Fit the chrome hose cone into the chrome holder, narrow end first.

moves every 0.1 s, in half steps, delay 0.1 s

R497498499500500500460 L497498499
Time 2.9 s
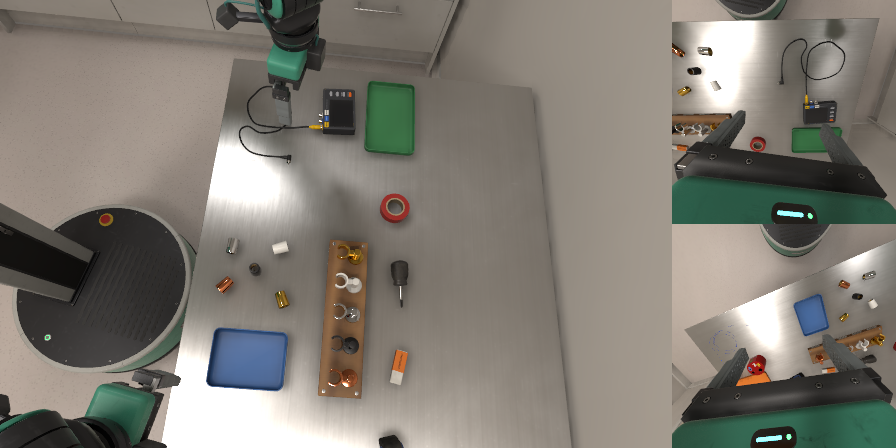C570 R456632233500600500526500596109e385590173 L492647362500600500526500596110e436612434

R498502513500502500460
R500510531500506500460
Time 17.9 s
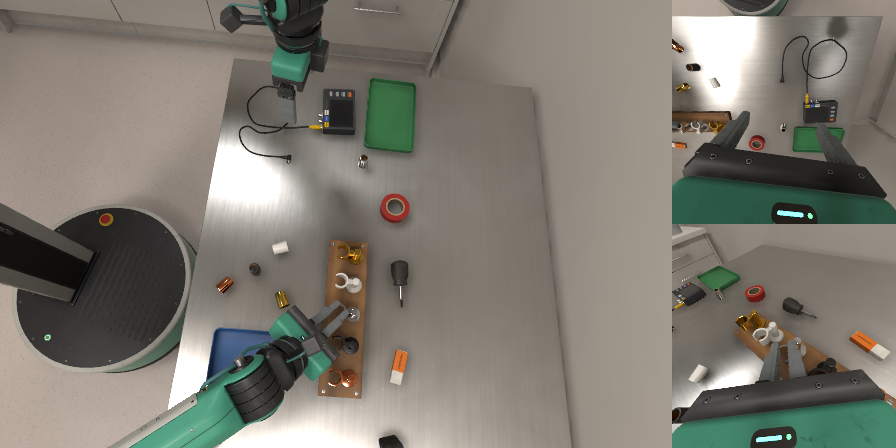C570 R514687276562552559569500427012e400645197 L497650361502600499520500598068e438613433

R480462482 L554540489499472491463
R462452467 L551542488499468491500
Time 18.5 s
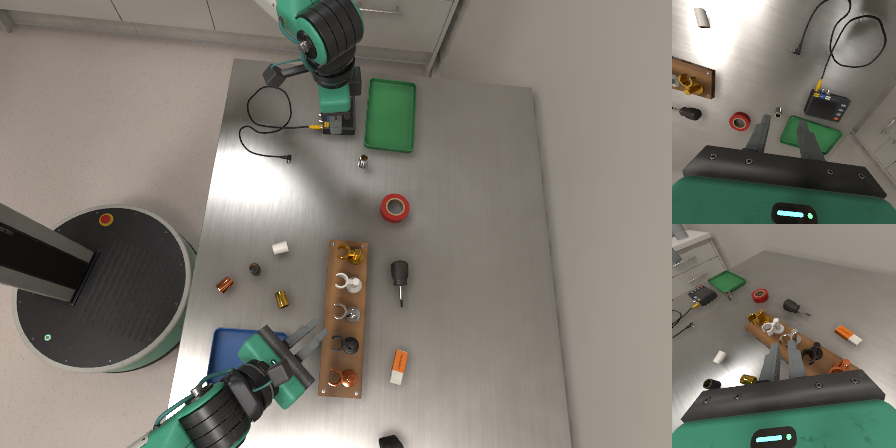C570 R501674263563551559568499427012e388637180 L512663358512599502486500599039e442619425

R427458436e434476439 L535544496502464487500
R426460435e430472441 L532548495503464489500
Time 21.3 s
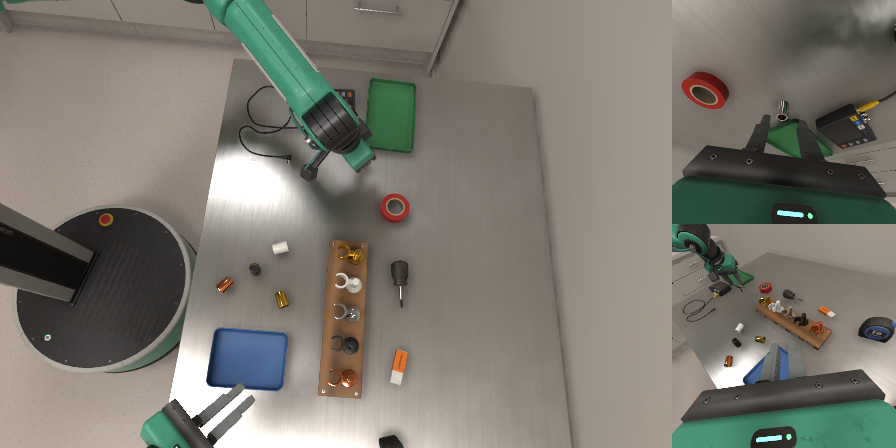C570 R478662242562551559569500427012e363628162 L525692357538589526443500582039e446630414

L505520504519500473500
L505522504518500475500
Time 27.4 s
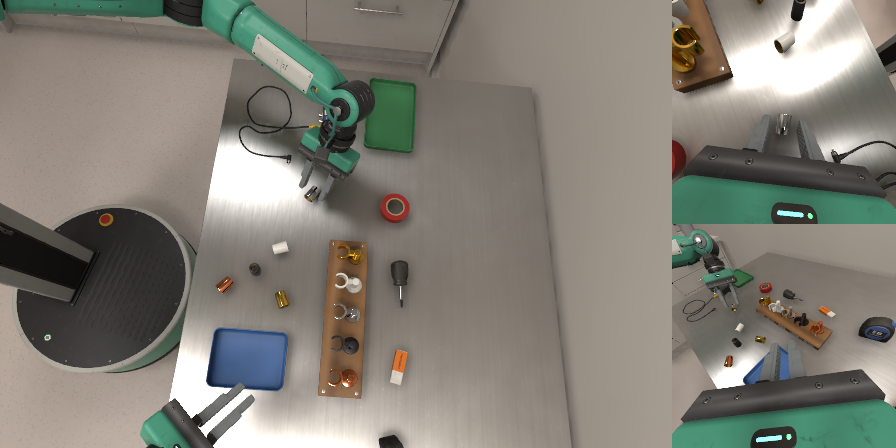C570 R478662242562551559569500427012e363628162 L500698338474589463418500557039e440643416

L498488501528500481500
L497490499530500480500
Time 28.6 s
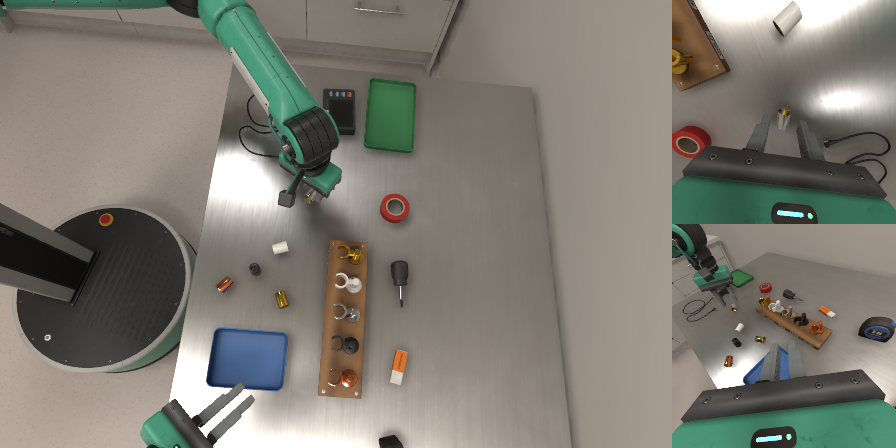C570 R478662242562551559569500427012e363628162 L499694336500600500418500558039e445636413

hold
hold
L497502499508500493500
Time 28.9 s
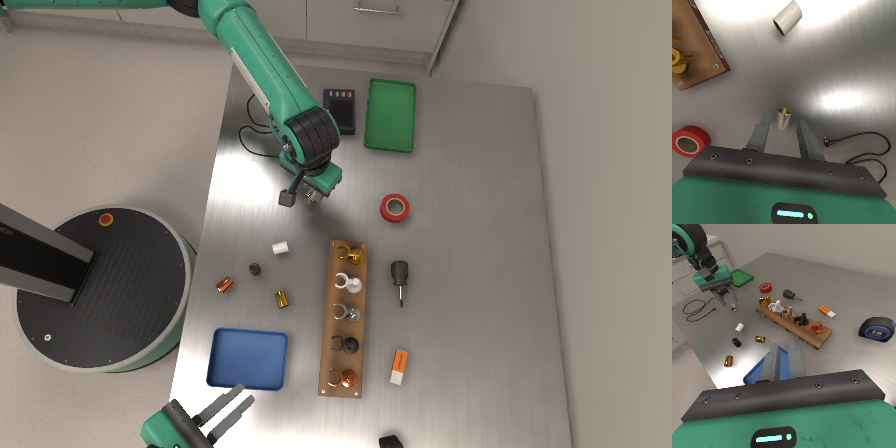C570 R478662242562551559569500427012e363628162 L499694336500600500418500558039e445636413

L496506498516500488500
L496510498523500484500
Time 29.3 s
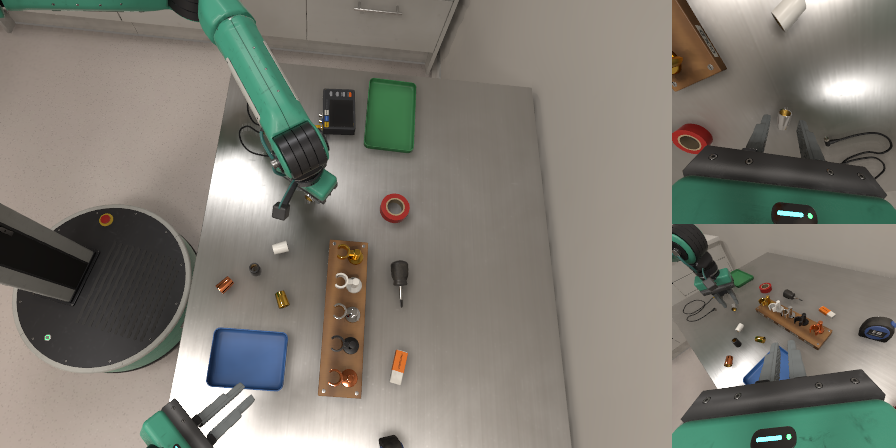C570 R478662242562551559569500427012e363628162 L498697336513597518418500557039e446636409

L497514499530500480500
L497512499525500483500
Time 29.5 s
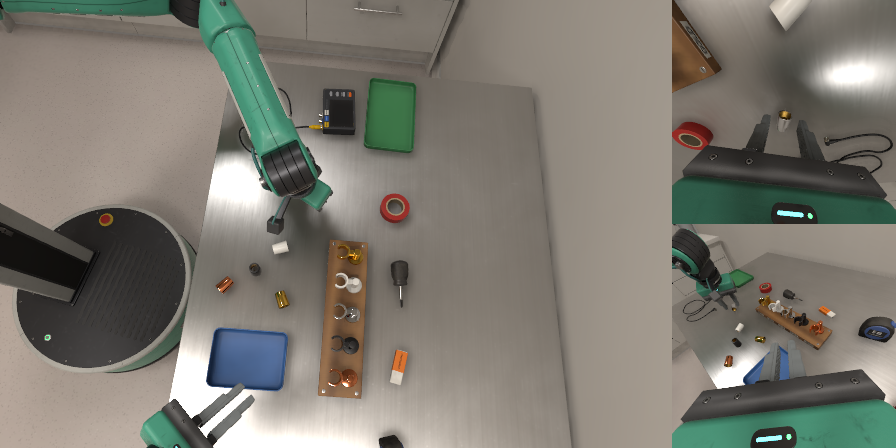C570 R478662242562551559569500427012e363628162 L498698336518595527418500557039e448636405

L497512499520500486500
L497510499514500489500
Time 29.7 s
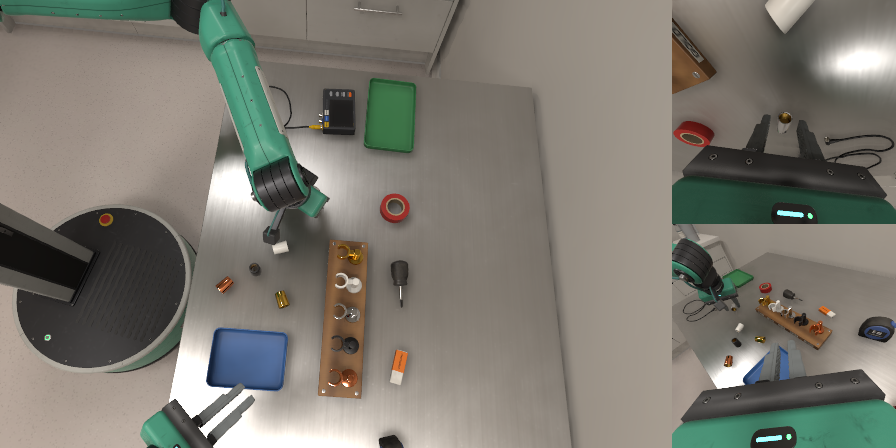C570 R478662242562551559569500427012e363628162 L498699335523591534418500557039e449637402

L497510502509500492500
L497508502507500496500
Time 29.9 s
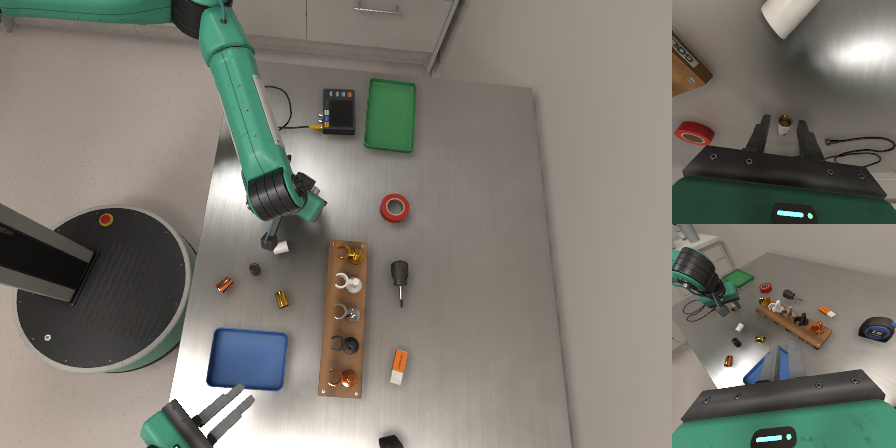C570 R478662242562551559569500427012e363628162 L498701335526589537418500557039e449637401

L498508501503500498500
L498508501502500499500
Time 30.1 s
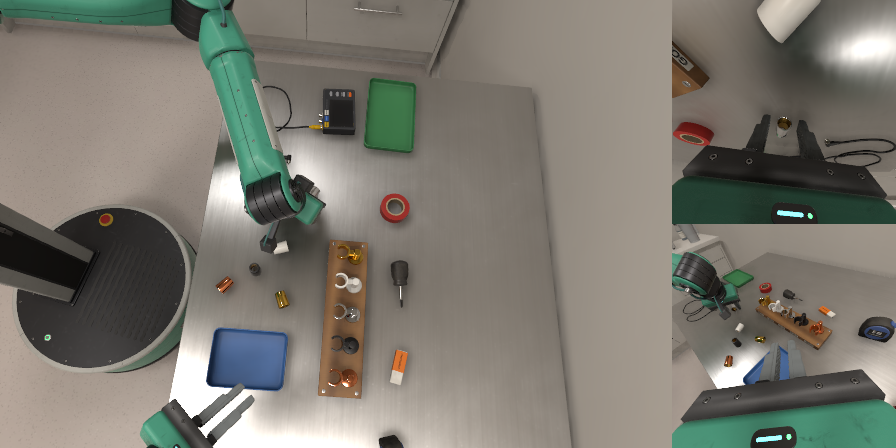C570 R478662242562551559569500427012e363628162 L498702335526588539418500557039e449637400

L498508501
L498504501
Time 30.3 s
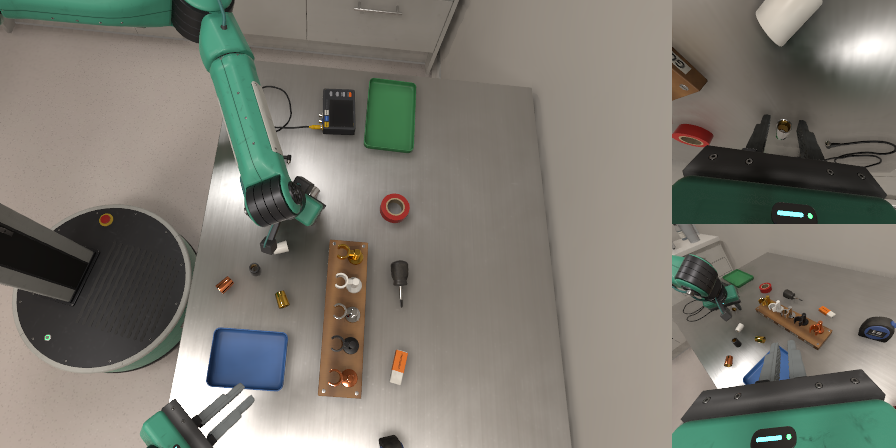C570 R478662242562551559569500427012e363628162 L498702335527588539418500557039e449638399

hold
L498502501500500500460
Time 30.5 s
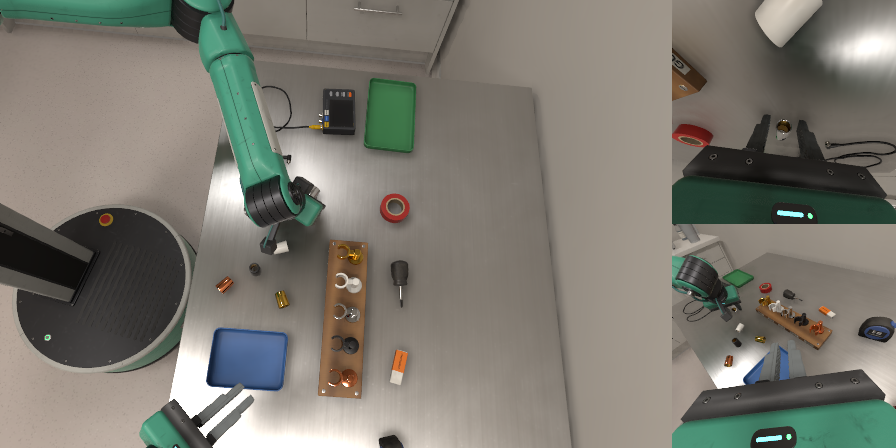C570 R478662242562551559569500427012e363628162 L498702335527588539418500557039e449638399

hold
hold
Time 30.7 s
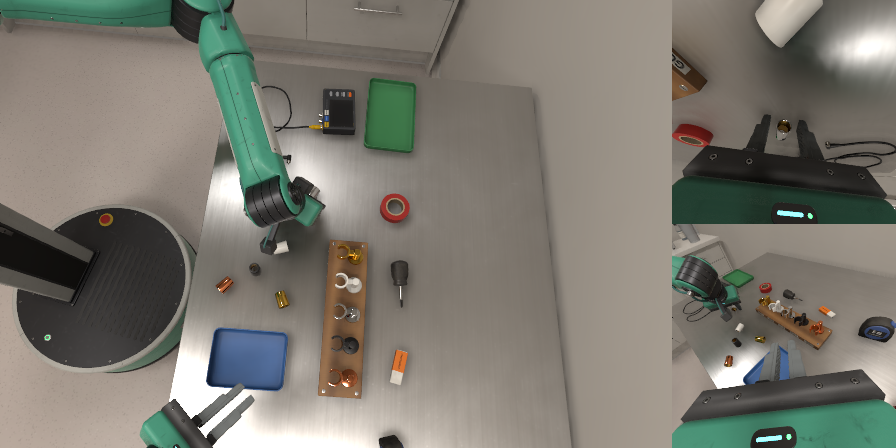C570 R478662241562551559569500427012e363628162 L498702335527588539418500557022e449638399

hold
hold
hold
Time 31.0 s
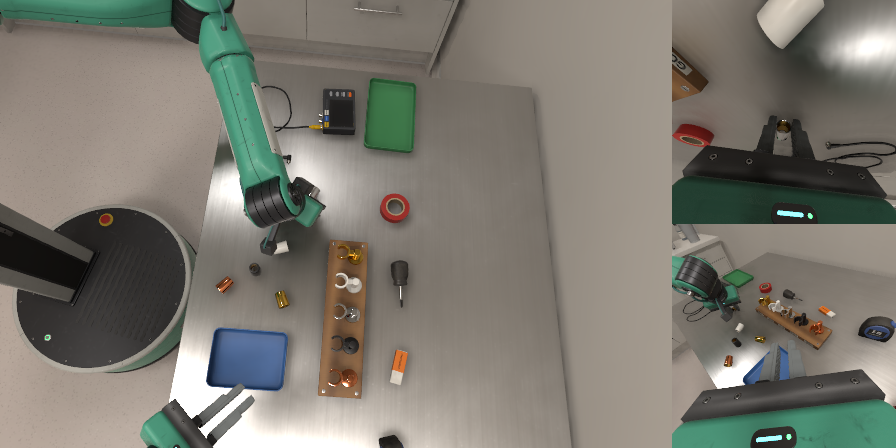C570 R478662242562551559569500427012e363628162 L498702335527588539418500557022e449638399

hold
L497484499497498502500
L499468494495496503500
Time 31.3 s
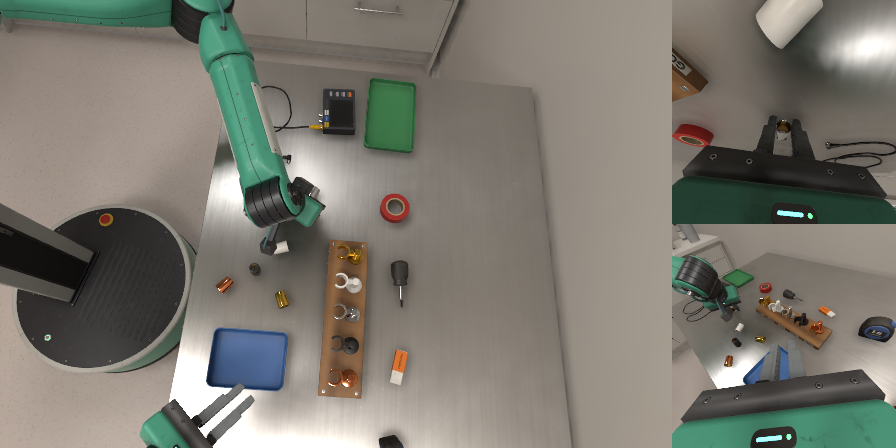C570 R478662242562551559569500427012e363628162 L498702335527588539418500557022e449638400

L500456488488490507500
L499456479482484513500
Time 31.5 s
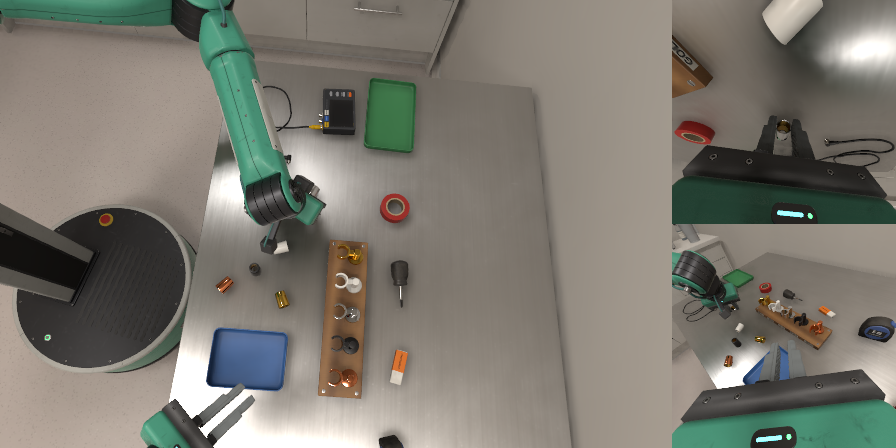C570 R478662242562551559569500427012e363628162 L498698334525590537416500555022e450636400

L501458474476480514500
L501462471473478514500
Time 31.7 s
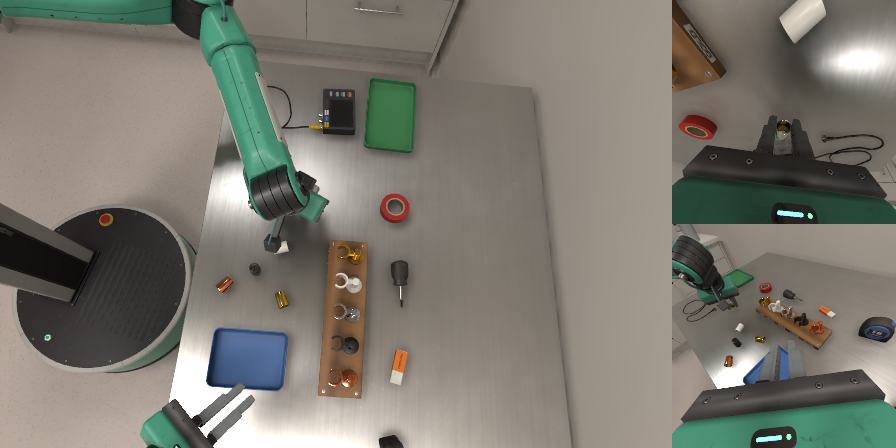C570 R478662242562551559569500427012e363628162 L498694332517593532413500549022e450635399

L500466469472478512500
L501472467472478512500
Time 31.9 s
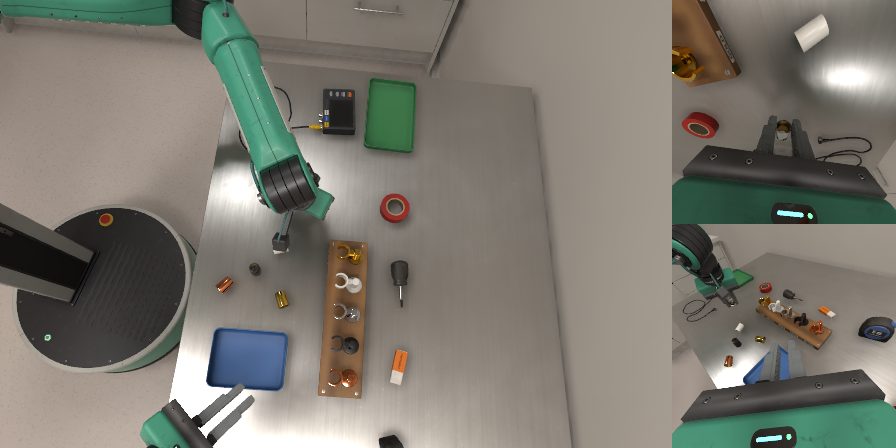C570 R478662242562551559569500427012e363628162 L499690329510597523409500542022e450635399

L501476467471478510500
L501476467470478508500
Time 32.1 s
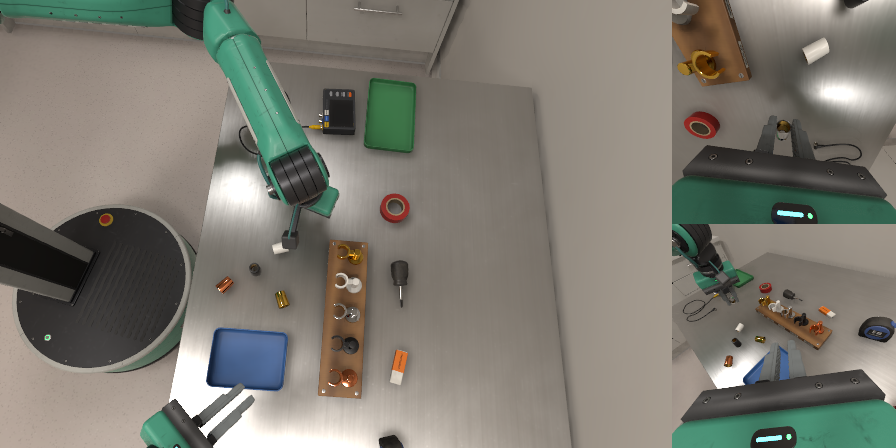C570 R478662242562551559569500427012e363628162 L499687324504599511405500532022e450636399

L499478468470478508500
L499480468469478507500
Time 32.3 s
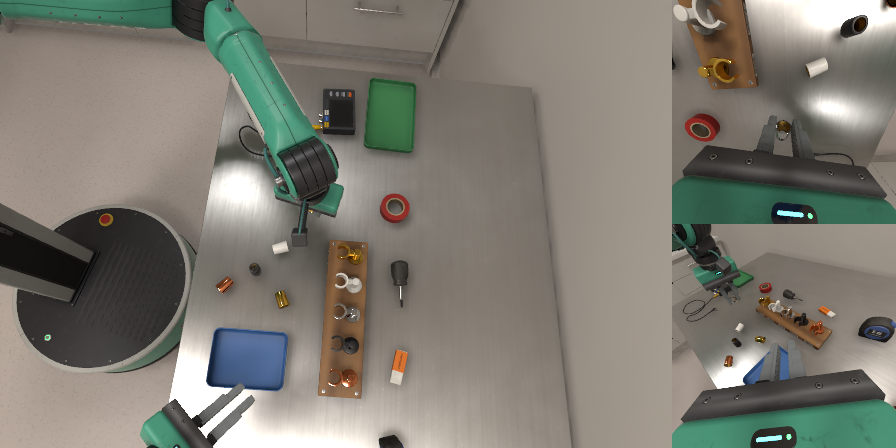C570 R478662242562551559569500427012e363628162 L499685321501600503404500526022e450637399

L501482467470478504500
L501484467470478504500
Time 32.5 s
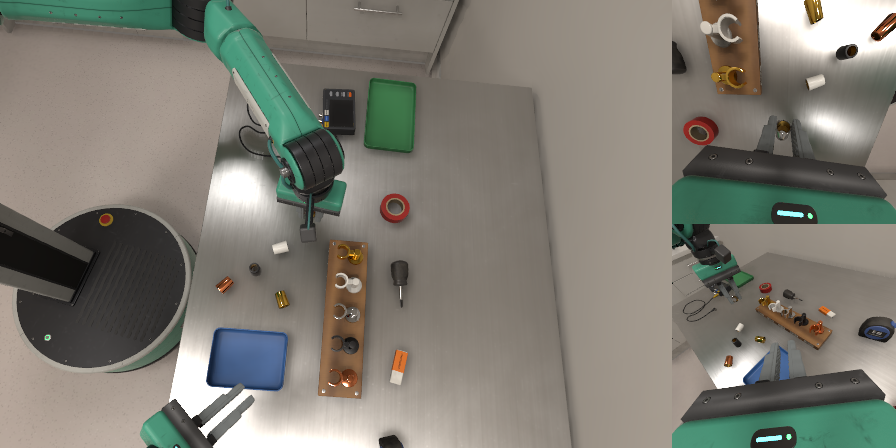C570 R478662242562551559569500427012e363628162 L499683317499600491402500518022e449638400

L500486465470478504500
L500486465469478502500
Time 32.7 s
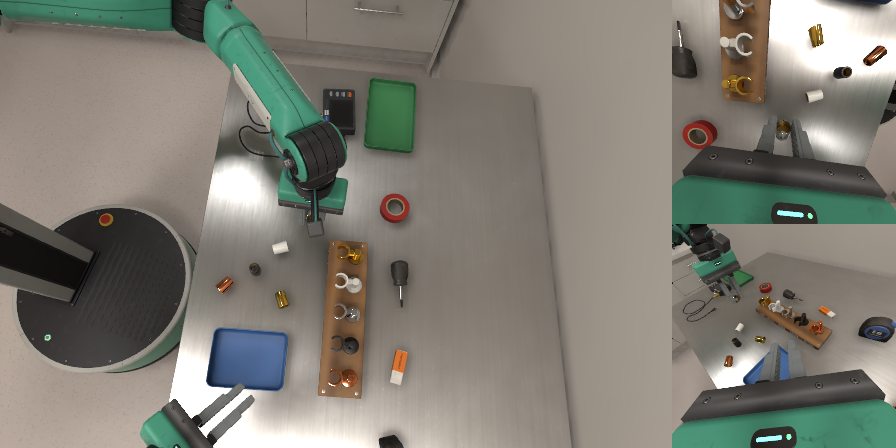C570 R478662242562551559569500427012e363628162 L500682314498598480401500510022e448640401

L498486466469478500500
L498488466469478500500
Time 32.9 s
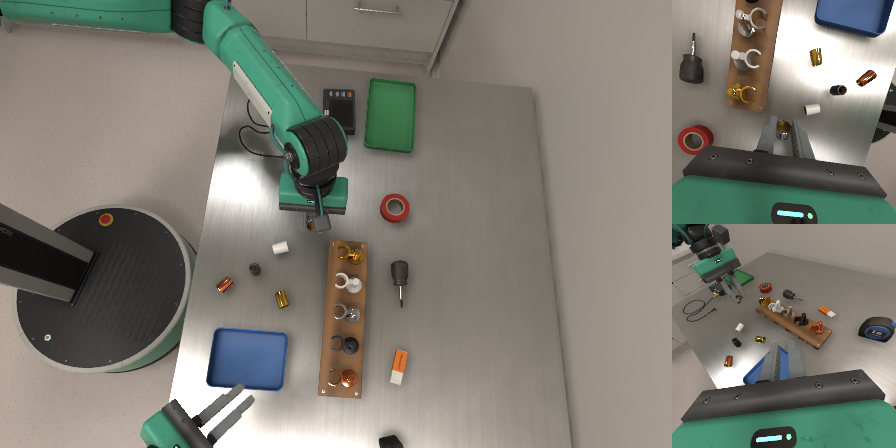C570 R478662242562551559569500427012e363628162 L500680309500594467400500500022e446643403

L497490464468478498500
L498490462467478496500
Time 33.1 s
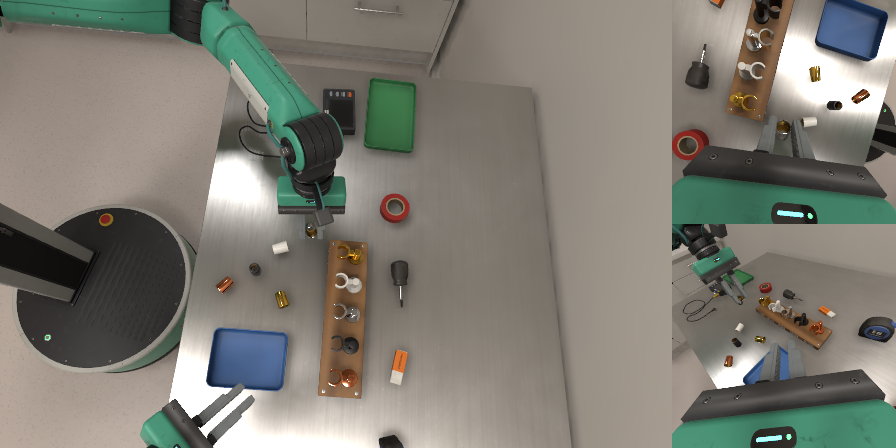C570 R478662242562551559569500427012e363628162 L500679306502591459400500494022e444646404

L498492462469478495500e479540503
L495492461471478494500
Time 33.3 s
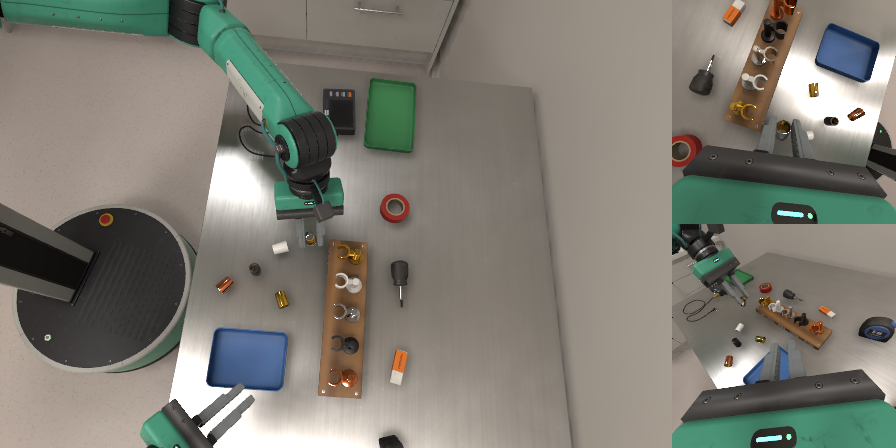C570 R478662242562551559569500427012e363628162 L500678301509584447401500484022e442650405

L494494459470478492500
L496496458470478492500
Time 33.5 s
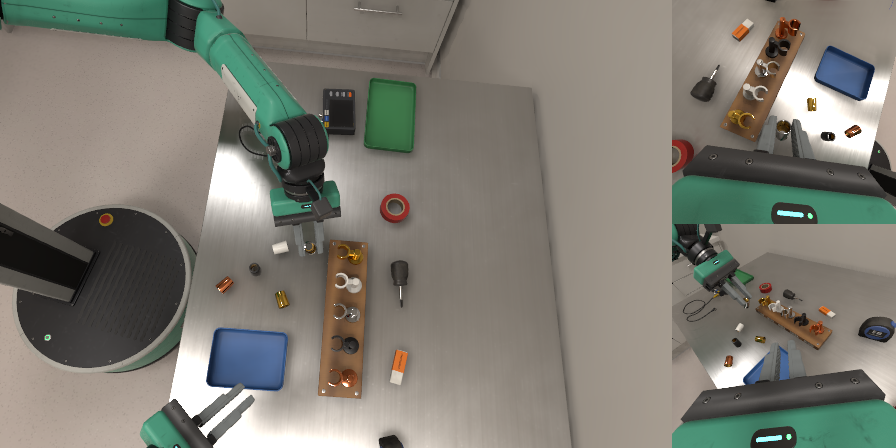C570 R478662242562551559569500427012e363628162 L499677296515578439403500476022e440654406

L494498455471478490500
L492498451472478489500
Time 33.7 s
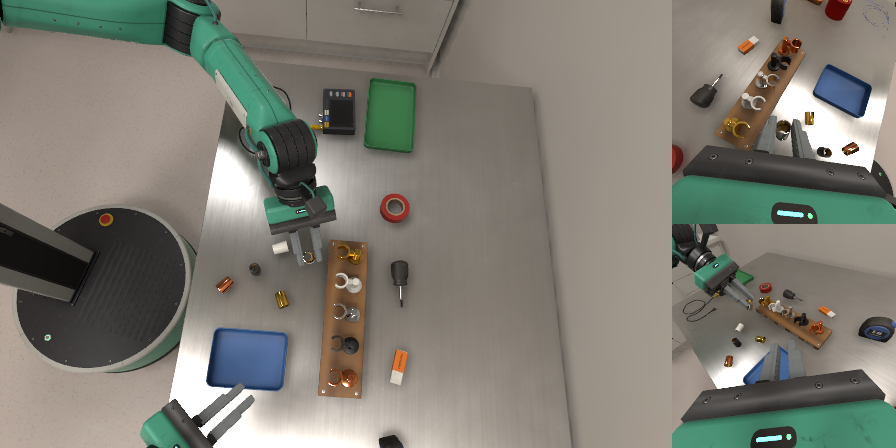C570 R478662242562551559569500427012e363628162 L499677293521572434405500469022e437658406

L493500453475480489500
L493502457478484490500
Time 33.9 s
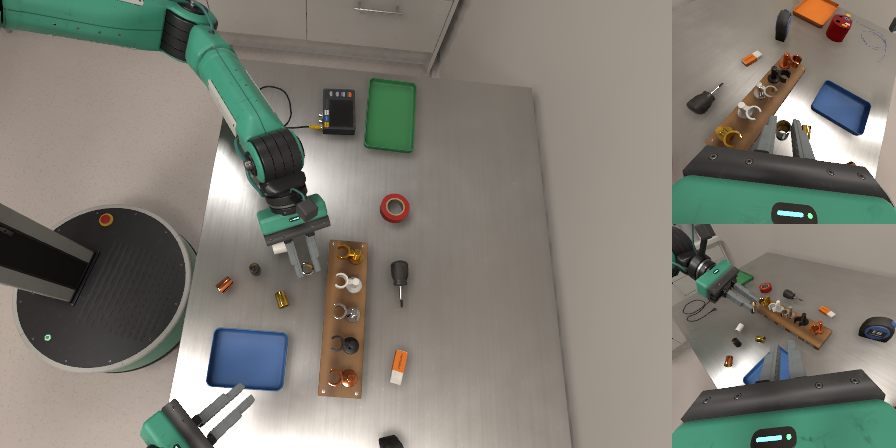C570 R478662242562551559569500427012e363628162 L499677287529564429407500462022e435662404

L493500465483488491500
L494500471487490494500
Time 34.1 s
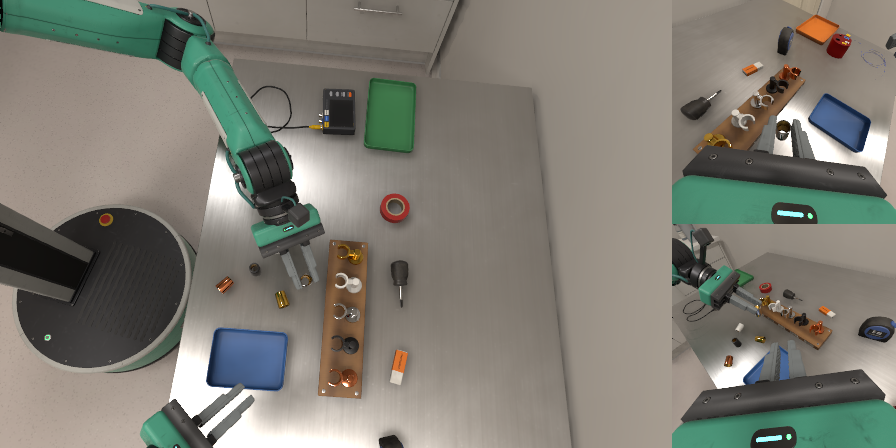C570 R478662242562551559569500427012e363628162 L498678283535558426410500457022e432666402

L494500478491492496500
L495500484493494497500
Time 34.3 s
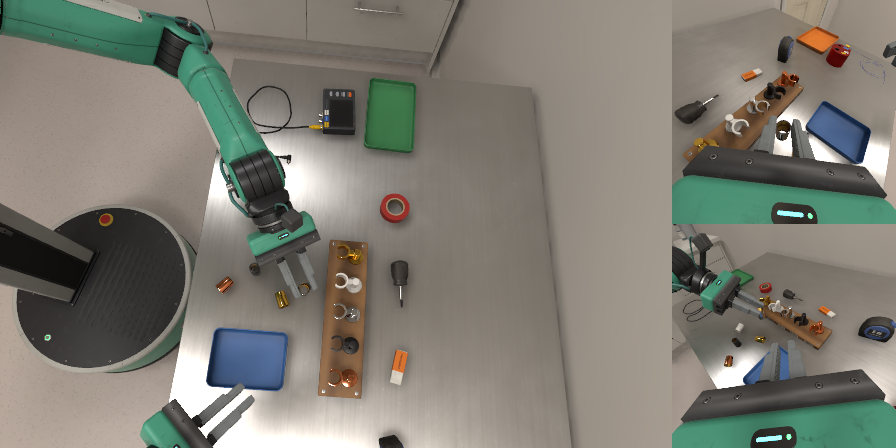C570 R478662242562551559569500427012e363628162 L498678279539553425411500454022e431669400

L498500492496498498500
hold
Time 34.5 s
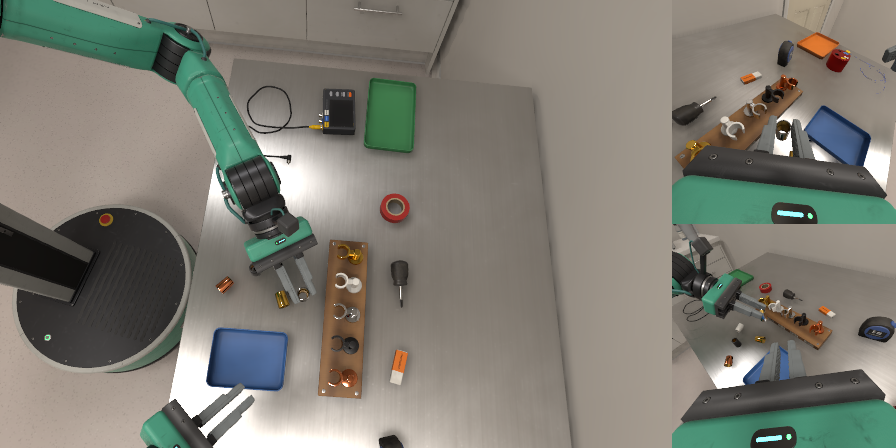C570 R478662242562551559569500427012e363628162 L497678278540552425412500453022e430670399

hold
hold
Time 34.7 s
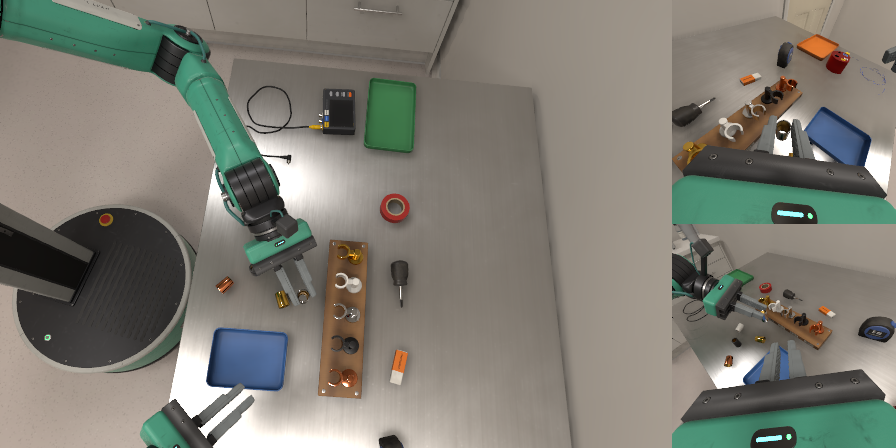C570 R478662242562551559569500427012e363628162 L497678278540552425412500453022e430670399

hold
L514496496
L534494491501500497500
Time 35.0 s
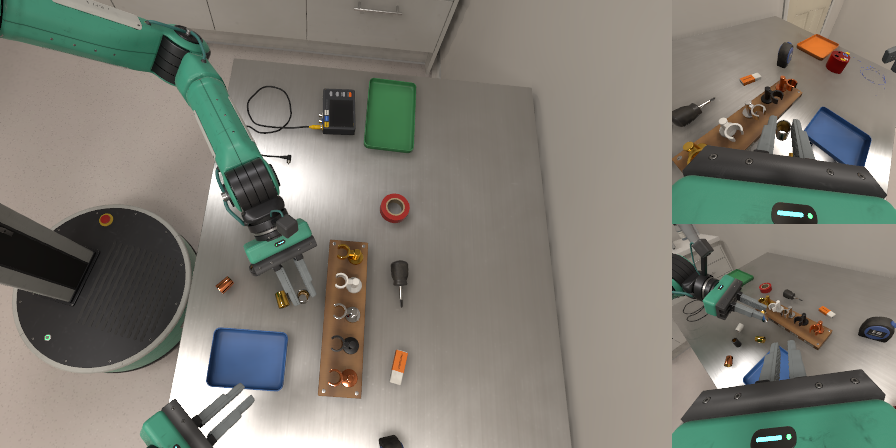C570 R478662242562551559569500427012e363628162 L499678278540552425412500453022e431669399

L551494484
L557496482502500496500
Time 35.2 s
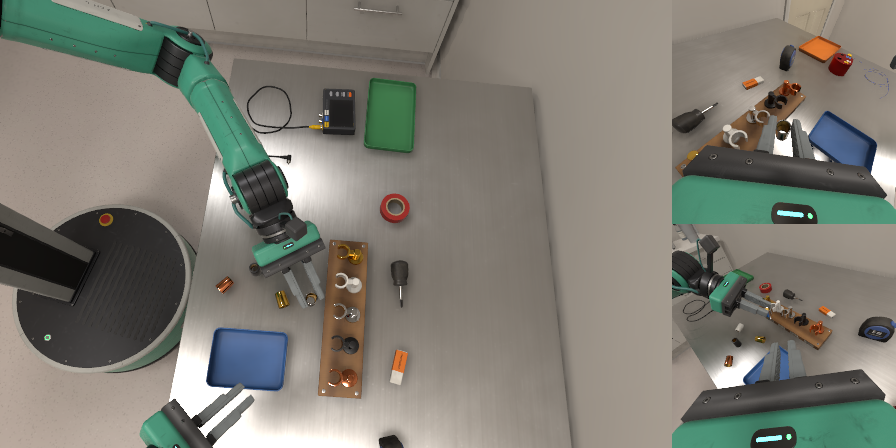C570 R478662242562551559569500427012e363628162 L506677275541552425412501453022e433668395

L549498485502500496500
L536502490504498495500
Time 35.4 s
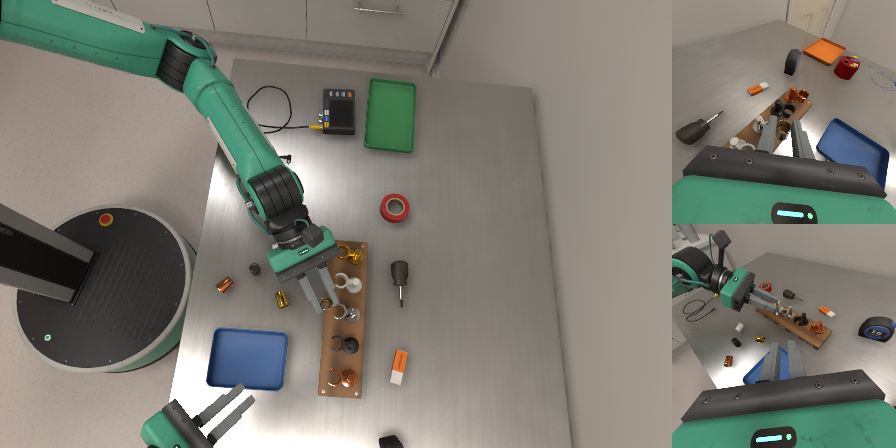C570 R478662242562551559569500427012e363628162 L511678274541552425412503453022e436666392

L522508494502500496500
L512510497501500495500
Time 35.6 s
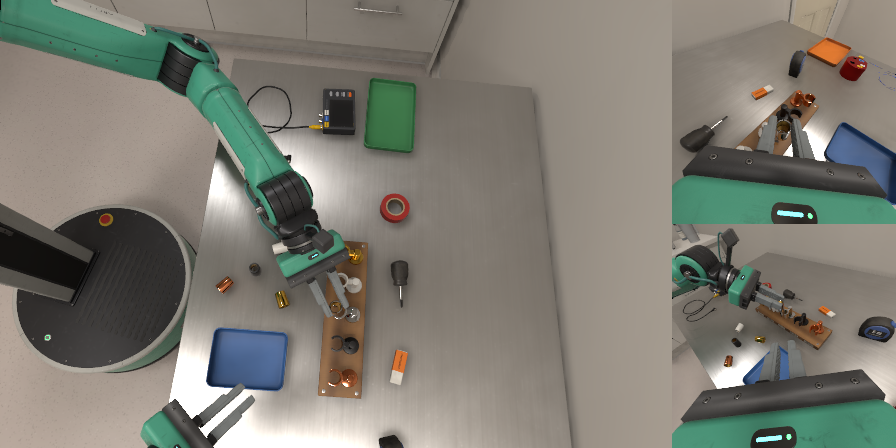C570 R478662242562551559569500427012e363628162 L513679273542552426412504453022e437665390

L505510501
L499510503
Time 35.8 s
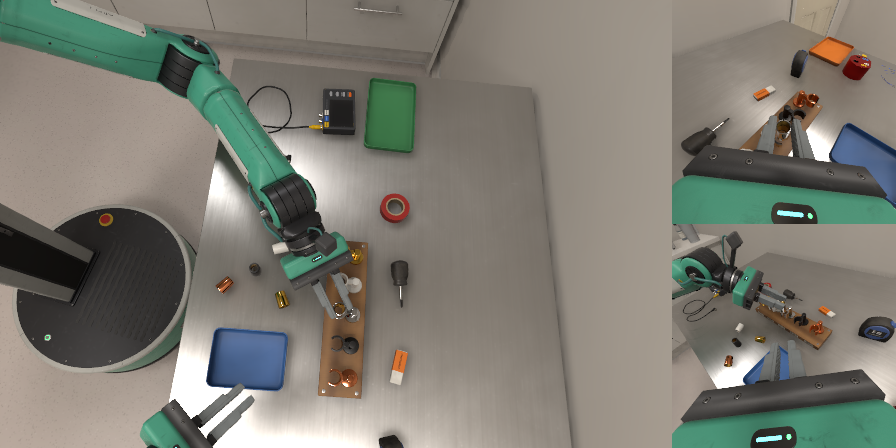C570 R478662242562551559569500427012e363628162 L514680273543552426412506453022e437666389

L497508502
L497506502
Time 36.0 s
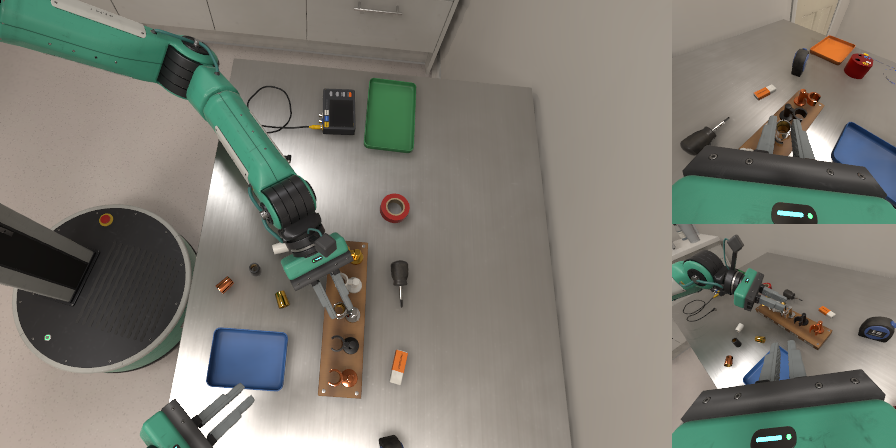C570 R478662242562551559569500427012e363628162 L514681273543552426412506453022e436666389

L498504501
L498506501
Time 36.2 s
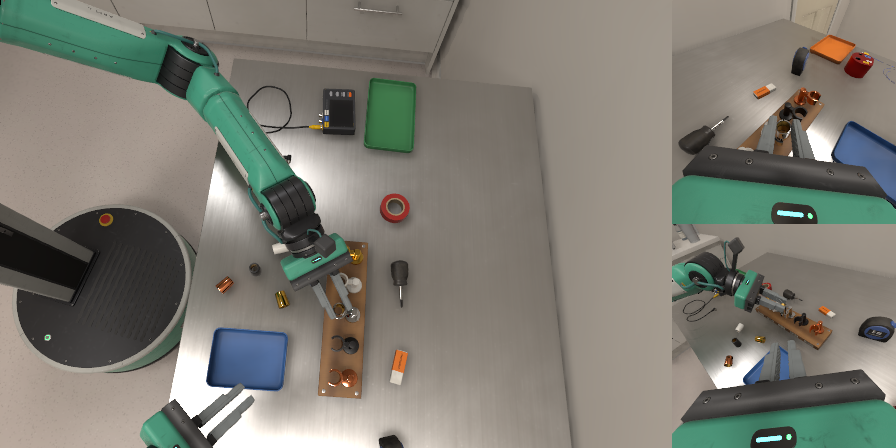C570 R478662242562551559569500427012e363628162 L514682273543552426412506453022e436666389

hold
hold
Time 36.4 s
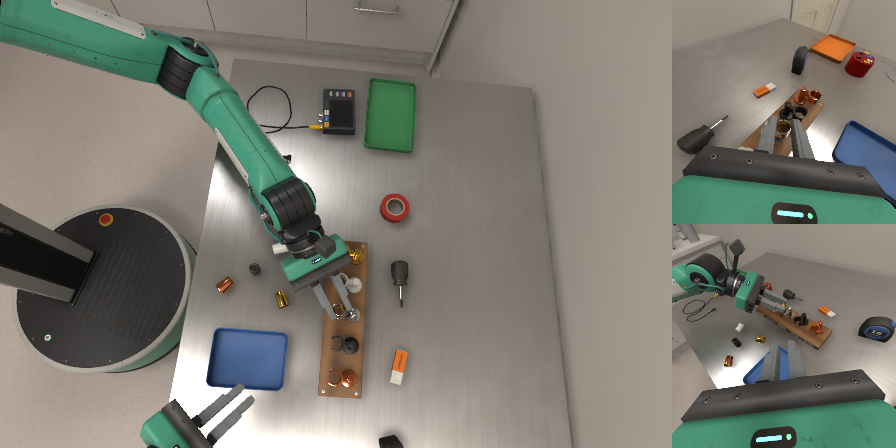C570 R478662242562551559569500427012e363628162 L514683273543552426412506453022e436667389

hold
L498506501
L498514501
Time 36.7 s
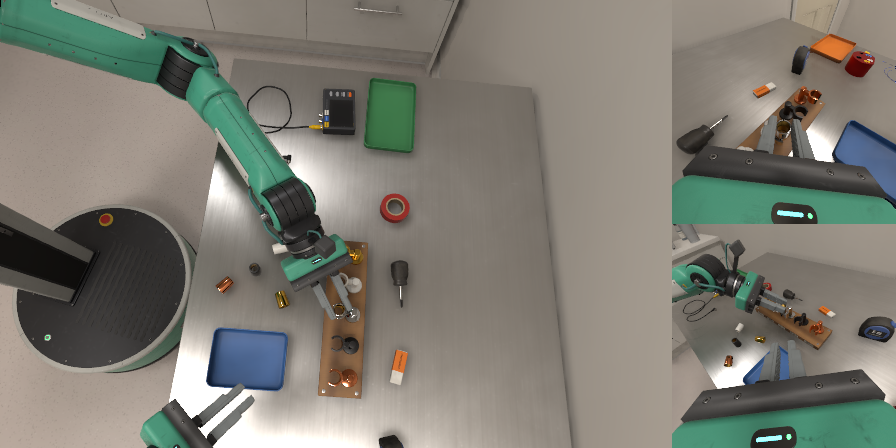C570 R478662242562551559569500427012e363628162 L514683273543552426412506453022e436667389

L497516502
L497512502
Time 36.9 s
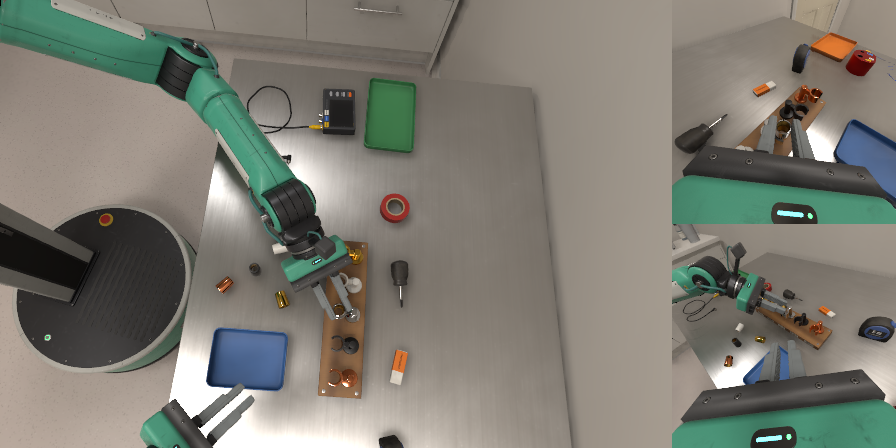C570 R478662242562551559569500427012e363628162 L514685273543552426412506453022e435667389

L497508502
L497502502501500502510
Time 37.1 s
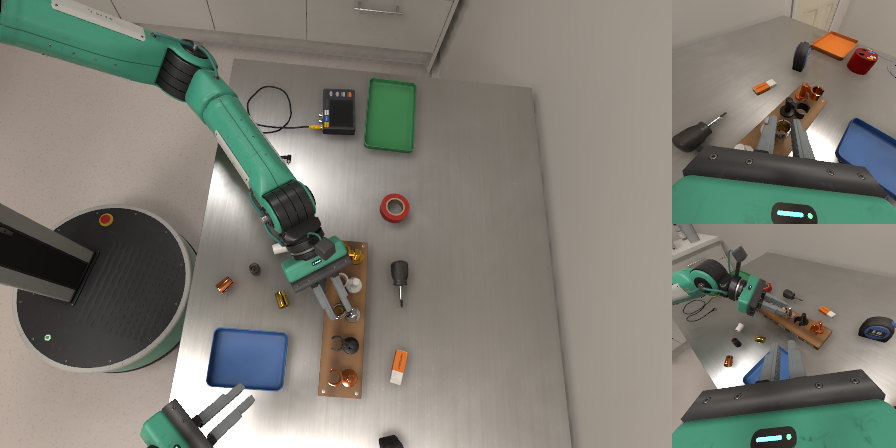C570 R478662242562551559569500427012e363628162 L514686273543552426412506453022e435668389

L497502502501500502506
hold
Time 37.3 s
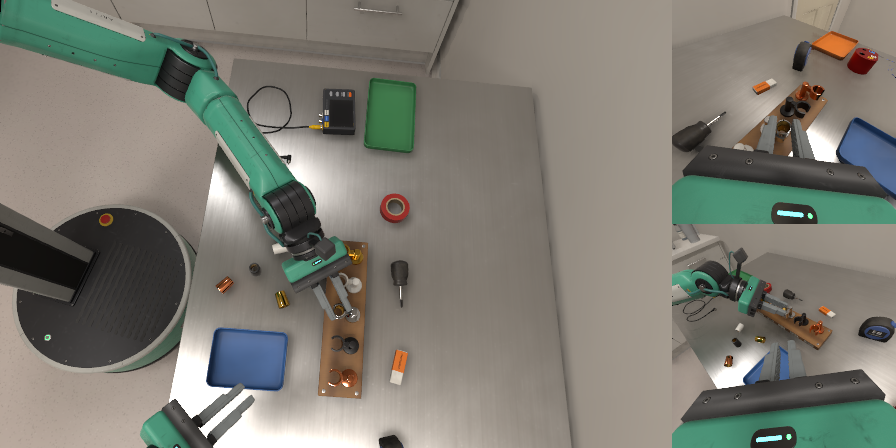C570 R478662242562551559569500427012e363628162 L514686273543552426412505453031e435668389

hold
L497496502
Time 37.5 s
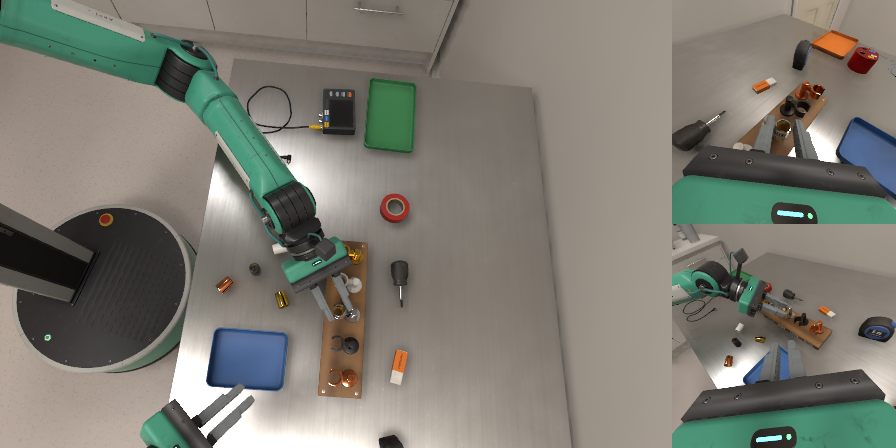C570 R478662242562551559569500427012e363628162 L514686273543552426412505453028e435668389

L498484501
L498472501
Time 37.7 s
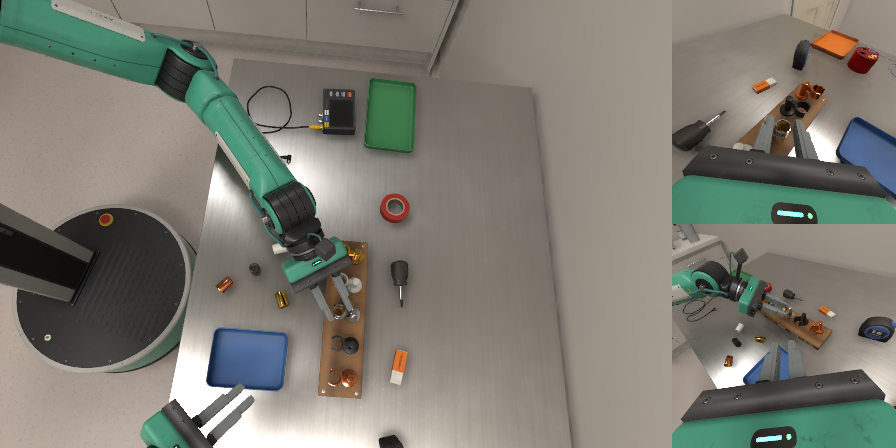C570 R478662242562551559569500427012e363628162 L514686273543552426412505453028e435667389

L499474503
hold
